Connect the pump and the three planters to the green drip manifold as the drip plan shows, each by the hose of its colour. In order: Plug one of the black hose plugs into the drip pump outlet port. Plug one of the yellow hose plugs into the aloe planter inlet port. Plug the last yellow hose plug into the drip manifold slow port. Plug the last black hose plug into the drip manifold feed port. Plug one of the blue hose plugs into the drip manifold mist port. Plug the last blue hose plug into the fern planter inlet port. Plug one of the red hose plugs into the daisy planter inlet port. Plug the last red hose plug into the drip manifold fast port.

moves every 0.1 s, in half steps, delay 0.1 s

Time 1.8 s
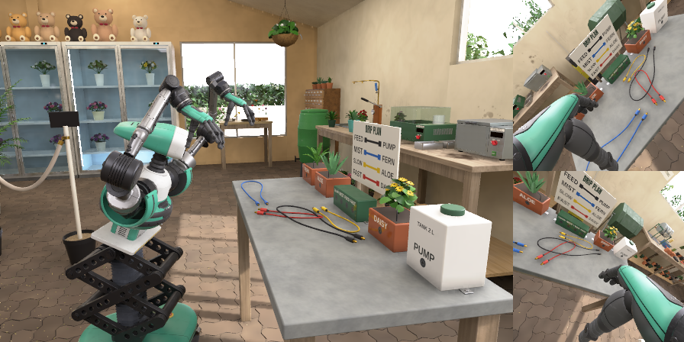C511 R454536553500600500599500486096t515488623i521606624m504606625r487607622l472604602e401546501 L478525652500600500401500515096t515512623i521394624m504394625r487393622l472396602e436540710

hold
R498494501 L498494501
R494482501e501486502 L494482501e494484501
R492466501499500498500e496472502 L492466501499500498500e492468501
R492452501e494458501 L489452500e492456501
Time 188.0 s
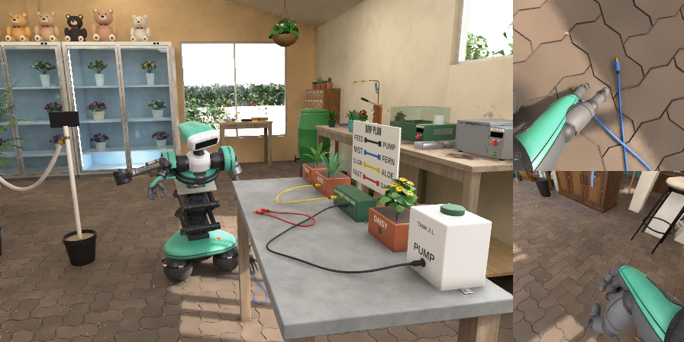C511 R357639742533589469412518456013t517527607i517567608m506543575r490540566l479539560e288616795 L491807852534563430495427432048t569412586i534354593m506345600r477354596l451378585e470676878

L499498503497500497500m498495493
L499496503m498495493
Lm498495492
Lm500499499
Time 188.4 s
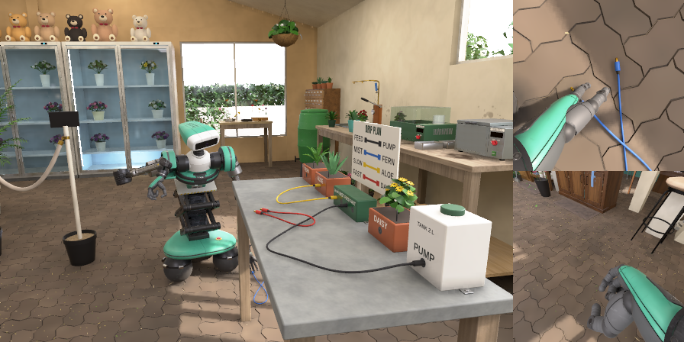C511 R358639742533589469412518456013t517527607i517567608m506543575r490540566l479539560e288616795 L491807852535563430495427432050t569412586i534354593m504340593r477354596l451378585e470676879

Lm501502503
Lm501502503
hold
hold
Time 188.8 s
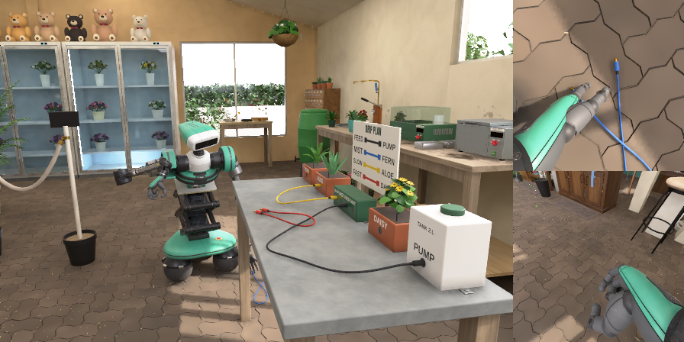C511 R358639742533589469412518456013t517527607i517567608m506543575r490540566l479539560e288615795 L491806852535562430494426432049t569412586i534354593m505343597r477354596l451378584e470676879

Li500500501r500498497
Lt499498498i499500501
Lt495493495i496501502m500501501r501498497l500498498
Lt492488491i494502502r502498497l503498499
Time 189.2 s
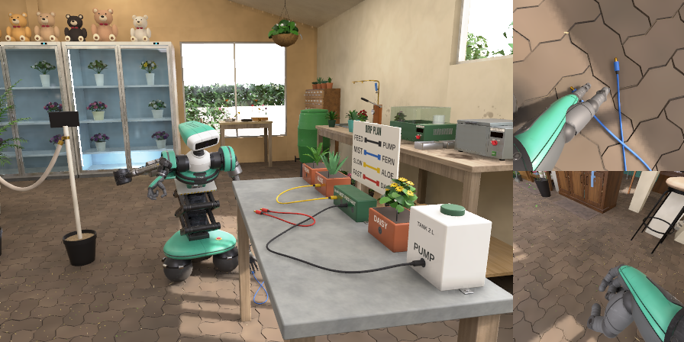C511 R358639742533589469412518456013t517527607i517567608m506543575r490540566l479539560e288615795 L491806852535562430494426433045t567409584i533355594m505343598r478354596l451378584e470676879

Lt491489492i494502502m499502502r504501501l506499500
Lt492492494i496501502m499503503l507500502
Lt493495497r503500500l505500500
Lm499501502l503499499
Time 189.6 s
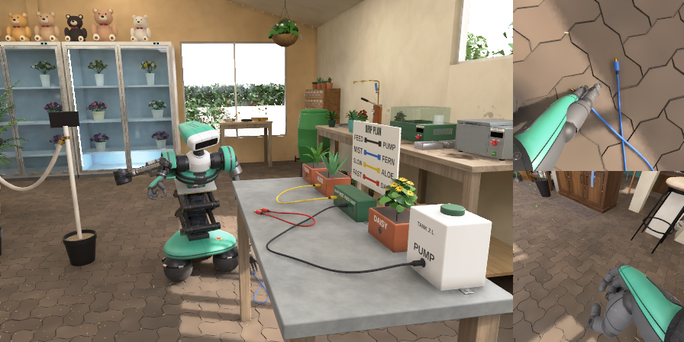C511 R358639742533589469412518456013t517527607i517567608m506543575r490540566l479539560e288615795 L491806852535562430494426433031t557397575i527356596m505346601r481357600l459377586e470676879

Lm498501501r503497496l501500499
Ll500500499
Lm498500500r503497495l500500499
Lm498500500r503497494l500500499
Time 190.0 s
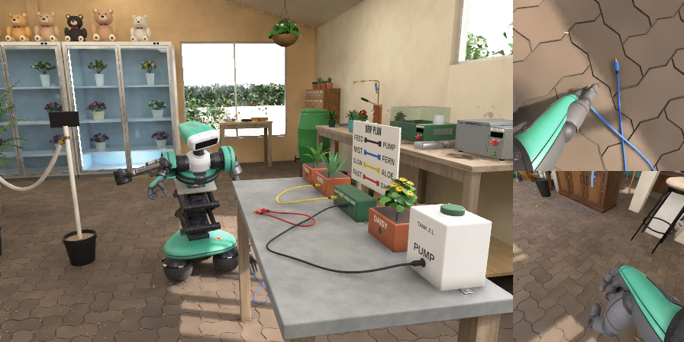C511 R358639742533589469412518456013t517527607i517567608m506543575r490540566l479539560e288615795 L491806852535562430494426433030t555396575i526356597m506347602r482358601l461380589e470676879

Lm497501501l499497496
Lr503498495
Lr503497495
Lm496501501r503498498
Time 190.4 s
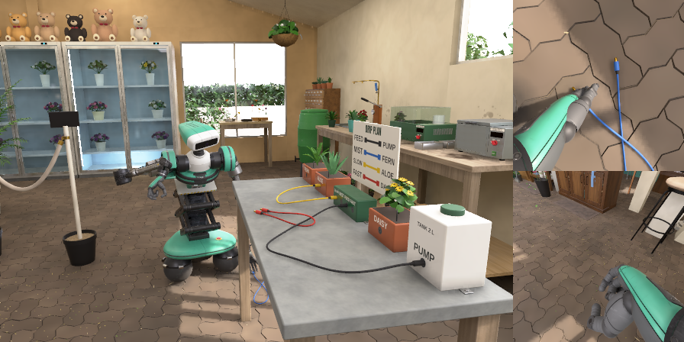C511 R358639742533589469412518456013t517527607i517567608m506543575r490540566l479539560e288615795 L491806852535562430494426433030t555396575i526356597m506347602r482354594l460380588e470676879

hold
Lr503500501
Lm496500501
Lr503500501
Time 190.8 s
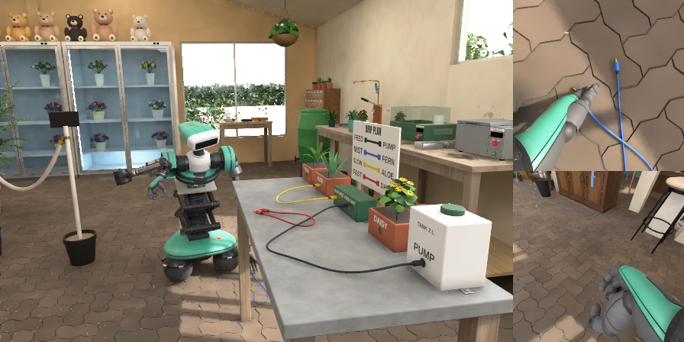C511 R358639742533589469412518456013t517527607i517567608m506543575r490540566l479539560e288615795 L491806852535562430494426432030t555396575i526356597m505347602r482354595l460380588e470676879

Lm495500500
Lm499499499r500501502
Lt508504501i500501501m499498498
L499500498t527527511i498504503m499504503r501502502l501500500
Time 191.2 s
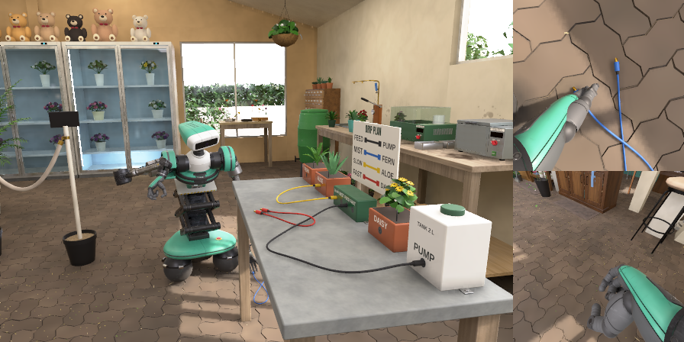C511 R358639742533589469412518456013t517527607i517567608m506543575r490540566l479539560e288615795 L491806852535562430495427432030t557397575i526357598m506346602r481355596l460379588e470676879

Lt527560528i496509507m498512506r503503503l502499499
Lt500589537i496508506m498519506r504509506l505497497
Lt456599526i497508505m498519502r504509505l507496495
Lt437578506i498505503m498510499r504510504l506495495
